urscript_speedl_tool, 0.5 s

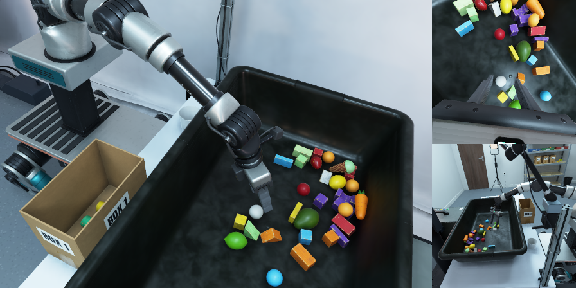R 169 730 509, 33 95 1, 33 -11 -94, 62. Camera 1376, 4 72 69, 100 -6 0

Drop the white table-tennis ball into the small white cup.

speedl(in_tool([-0.034, -0.010, 0.094, 0.00, 0.00, 0.00]), a=5)
rq_move(131)
